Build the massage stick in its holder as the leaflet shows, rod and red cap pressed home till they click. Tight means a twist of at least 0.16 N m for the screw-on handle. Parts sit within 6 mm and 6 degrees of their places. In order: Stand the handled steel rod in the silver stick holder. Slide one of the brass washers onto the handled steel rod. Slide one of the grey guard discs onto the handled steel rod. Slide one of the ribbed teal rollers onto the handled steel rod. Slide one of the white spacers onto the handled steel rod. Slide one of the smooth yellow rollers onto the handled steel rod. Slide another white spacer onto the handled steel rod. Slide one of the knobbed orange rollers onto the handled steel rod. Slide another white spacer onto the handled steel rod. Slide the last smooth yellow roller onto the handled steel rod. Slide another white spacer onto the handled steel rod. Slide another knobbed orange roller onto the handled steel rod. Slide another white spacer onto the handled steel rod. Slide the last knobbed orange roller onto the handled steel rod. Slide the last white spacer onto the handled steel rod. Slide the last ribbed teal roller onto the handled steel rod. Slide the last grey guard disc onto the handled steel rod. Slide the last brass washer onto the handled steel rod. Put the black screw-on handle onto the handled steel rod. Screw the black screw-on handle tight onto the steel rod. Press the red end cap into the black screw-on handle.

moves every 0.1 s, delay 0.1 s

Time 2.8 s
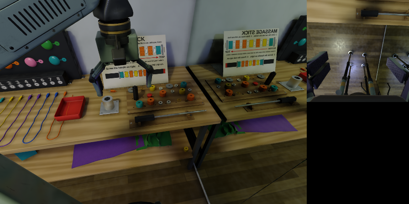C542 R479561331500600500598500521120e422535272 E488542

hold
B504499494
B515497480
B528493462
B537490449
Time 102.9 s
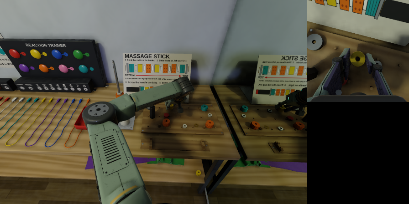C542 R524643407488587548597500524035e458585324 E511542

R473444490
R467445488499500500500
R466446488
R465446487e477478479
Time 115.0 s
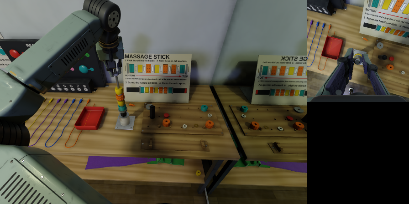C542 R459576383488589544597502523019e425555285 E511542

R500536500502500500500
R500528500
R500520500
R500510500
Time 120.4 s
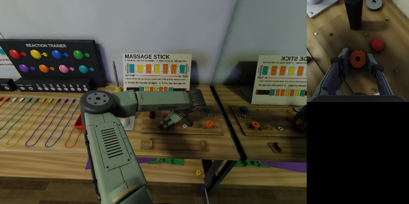C542 R517647378462587531563500578040e459574325 E511542

R485448501500506500500
R477444502500509500500
R473444503500510500500
R471444503500511500500
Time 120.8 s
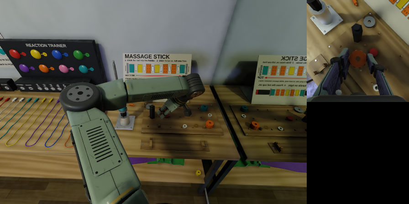C542 R511626378465587534569499572040e451564318 E511542

R470446503500512501500e475478471
R469446503500512501500e477482471
R470446503499511500500e480482471
R470444503500511500500e483483472
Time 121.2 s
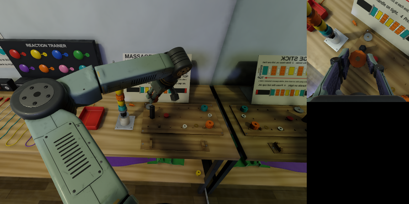C542 R498602379471587540581500559040e440553306 E511542

R471446502500511500500e486487475
R470444503500512500500
R469445503500512500500
R469447502500512501500
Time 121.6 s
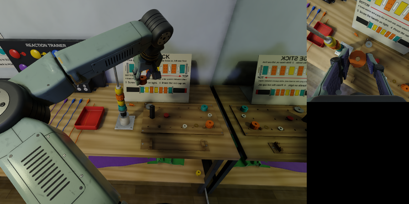C542 R485578380479587544590499544040e434547294 E511542

R470448502500513501500
R469456503500511500500
R466470503501507500500
R466483503501504501500
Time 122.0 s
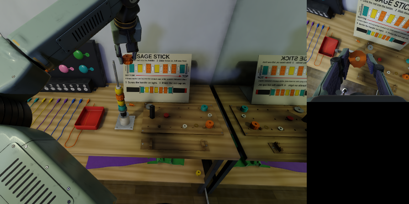C542 R472556381487588547596499528040e432542287 E511542

R470491503500503501500
R480496502500502500500
R490499501
hold
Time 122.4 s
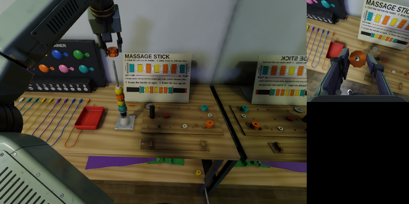C542 R460551382490587548598500522040e430543284 E511542

hold
hold
R501507500
R501515500
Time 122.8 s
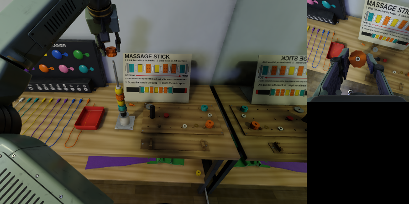C542 R459551382489587548597500522040e429543284 E511542

R500518500
R500517500
R500517500
R500519500
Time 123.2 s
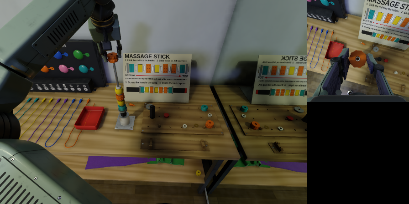C542 R459558382489587548597500522040e427547283 E511542

R500525500
R500531500e492519498
R500533500e493519499
R500534500e493519498
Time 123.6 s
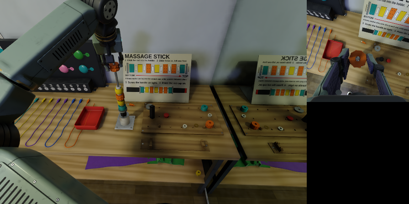C542 R459568382489587548597500522040e425553282 E511542

R500534500
R500532500
R500525499
R500516499
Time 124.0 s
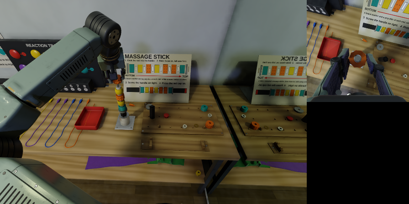C542 R459583382489587548597500522040e422561280 E511542

R500508500
hold
hold
hold
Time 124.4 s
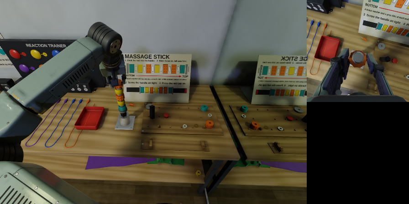C542 R459587382489587548597500522040e421563280 E511542

R500499500500500501510
R500500500500500501507
hold
hold
R502498490
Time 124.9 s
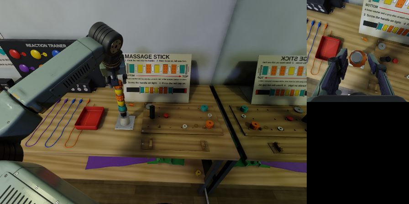C542 R459587382489587548597500522047e421563280 E511542

R506496472
R511495458
R518498451500499499500
R527507460498492499500
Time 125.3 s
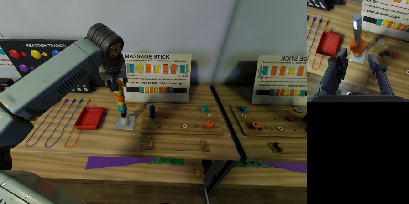C542 R462586372488587548597500522047e419562273 E511542

R538520476495482499500
R547529493494475498500e521483546
R550532502495474498500e529486557
R552530506495474498500e536489561
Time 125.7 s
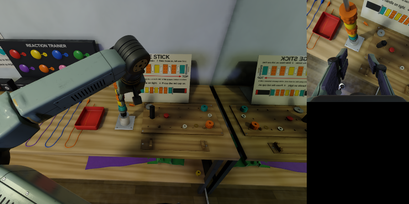C542 R477593361480589541590500544047e422557279 E511542

R554527509496472496500e543494562
R556525511496472495500e547499558
R556524512497473495500e551497551
R556523513497472495500e554493544
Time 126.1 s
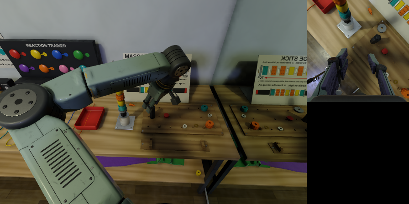C542 R500605365471593524565500576047e440554305 E511542

R555523513497473495500
R555524513497473495500
R556525513497472495500
R548531512498476496500
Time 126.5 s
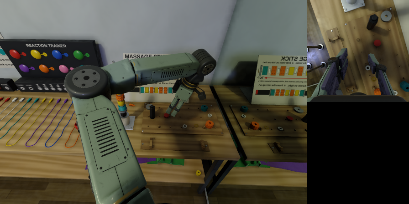C542 R524616370470595507528502596047e463555324 E511542

R534540508499484497500
R519546505500492498500
R508548502
R501537501
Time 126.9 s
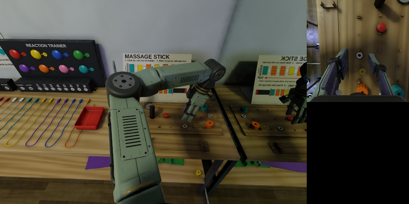C542 R540632374473596496502505600047e479565332 E511542

R499517500
R499503500
hold
hold
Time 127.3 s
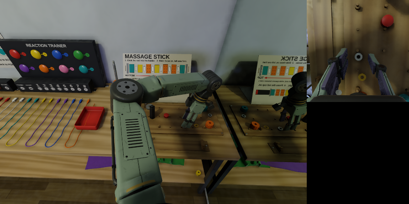C542 R541642374473596497502504600047e479570333 E511542

R500507500500500499483
R500514500
R500517500
R500515501
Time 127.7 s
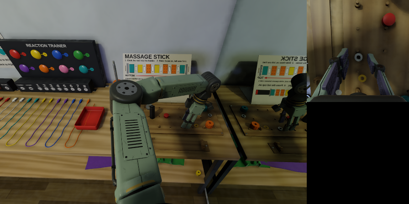C542 R540644374474597497502504600039e478572333 E511542

R500512500
R500508500
hold
R500501500
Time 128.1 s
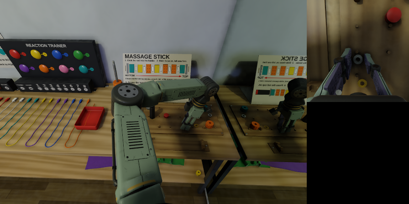C542 R540650375474597497502504600030e479574333 E511542

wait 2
R500500500501500500484
hold
R500500500500500500500
hold
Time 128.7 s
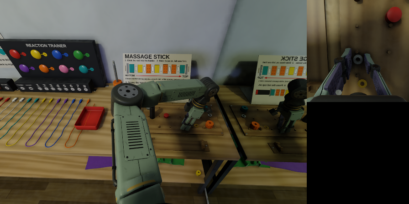C542 R541650374474597498503503600026e478574333 E511542

hold
hold
hold
hold
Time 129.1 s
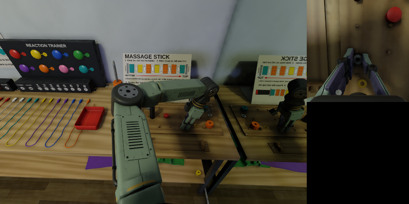C542 R541650375474597497502503600019e479574333 E511542

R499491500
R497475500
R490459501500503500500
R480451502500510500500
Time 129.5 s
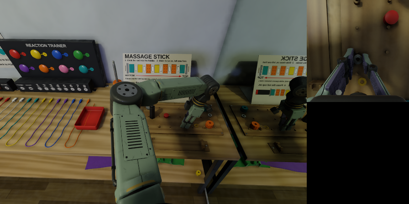C542 R540645374474597498503503600019e478572332 E511542

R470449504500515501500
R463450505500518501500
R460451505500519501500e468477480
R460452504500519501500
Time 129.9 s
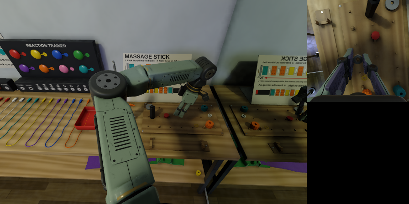C542 R528624376474596504522502597020e467559327 E511542

R461453504500518501500
R460451505501519501500
R460452505501519501500
R461453505500518501500
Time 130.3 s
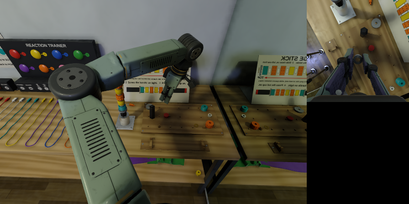C542 R511602378476596512549501587020e454550316 E511542

R460452505500518501500
R460451505500519501500
R460452505501519501500
R461453505501519501500
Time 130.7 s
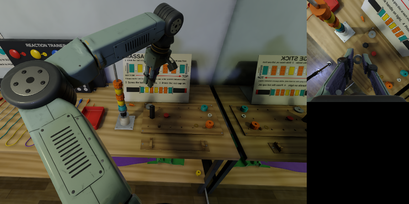C542 R494581379479596519571501570019e445543305 E511542

R461453505501520501500
R461455505501521501500
R461463504501518501500
R460473504501512501500
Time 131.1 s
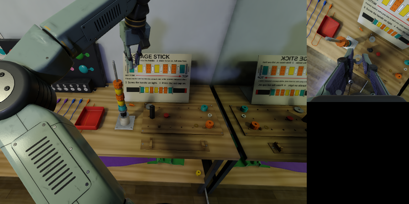C542 R477561381485596526589501546019e440539297 E511542

R464484505500507501500
R470491504500505501500
R479496503500504501500
R490499501
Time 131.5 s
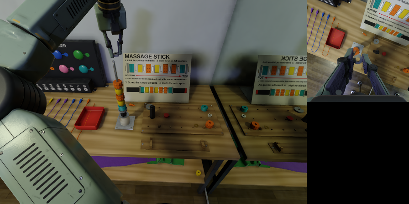C542 R462553383489595528594502533019e438538293 E511542

hold
hold
R501508500
R500516500
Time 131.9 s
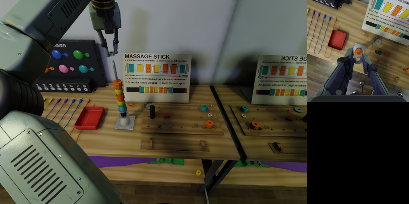C542 R459552383488595528595502532019e437538292 E511542

R500519501
R500517500
R501517500501500500500
R500520499503500500500
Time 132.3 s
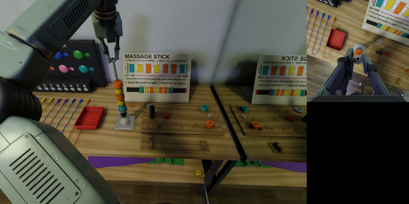C542 R459560383488595528595502532019e435542292 E511542

R500526499506500501500
R500531499509500503500
R500533499511500504500e481524483
R500531499511500503500
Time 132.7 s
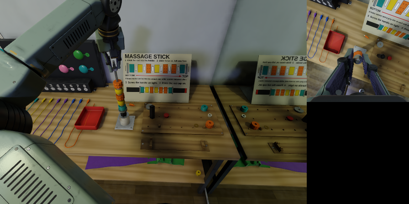C542 R459570383486592536595502532019e429548287 E511542

R500526499507500501500
R500519500
R501510500
R500503500
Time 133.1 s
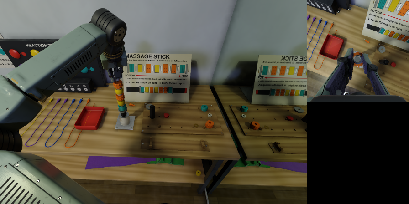C542 R459581382483587546595501532019e424556282 E511542

hold
hold
R500500500500500501529
hold
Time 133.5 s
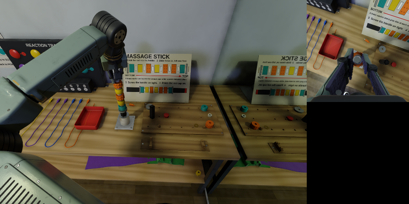C542 R459582382483587546595501532019e423556282 E511542

hold
hold
hold
hold
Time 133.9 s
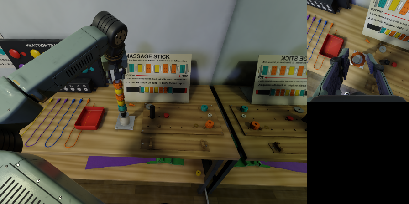C542 R459582382483587546595502532044e424556282 E511542

hold
hold
R503498492
R509495477
R518497468500502500500
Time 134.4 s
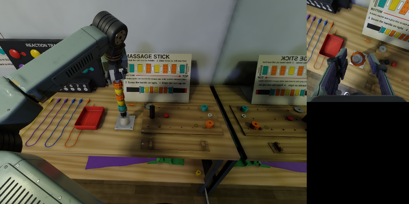C542 R460582381483587546595502532049e423556281 E511542

R529503469500505500500
R541513479500509499500
R550522493500512499500
R556528501499515499500
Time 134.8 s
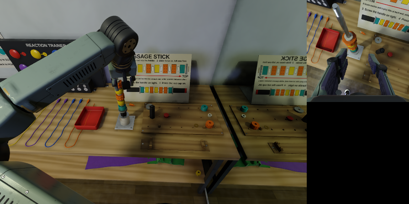C542 R472583369486587547597502526049e422556277 E511542

R558530503499516500500e511513531
R557529503500515500500e513514532
R556528503500515499500
R556528503500515499500
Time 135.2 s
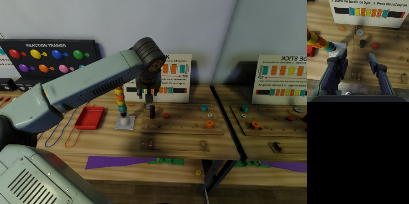C542 R496595370497587549600502504049e426561289 E511542

R556529503500515499500
R556529504500515499500
R558529504500516499500
R556528503500515499500e528517532
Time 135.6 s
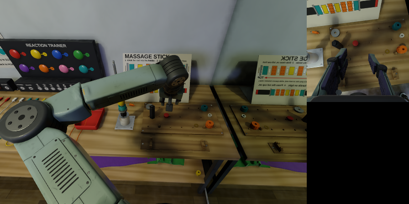C542 R520608372508587548598501482049e435565303 E511542

R557529503500515499500e530517531
R557529503500515500500e533517530
R557529504500516499500
R556529504501516499500
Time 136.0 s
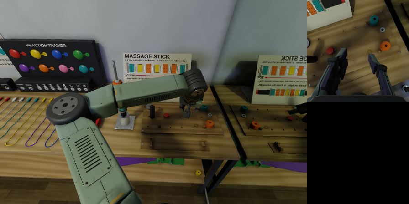C542 R545620374518588544592501460049e448572317 E511542

R553530503501517499500
R548531502500515499500
R536531503500509499500
R523524502
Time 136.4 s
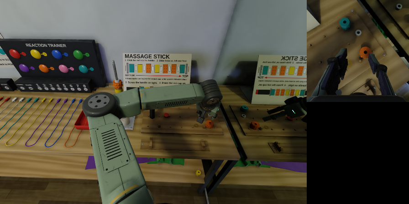C542 R567633375529588539580500440049e462579327 E511542

R509511501
R501502501
hold
hold
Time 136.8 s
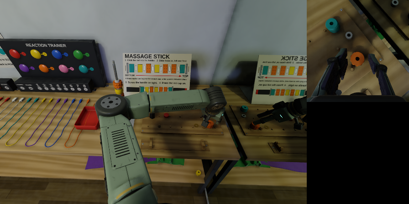C542 R573639375531587538578500438049e467582329 E511542

hold
R500507500500501500500
R500514500e502510500
R500517500e502511500
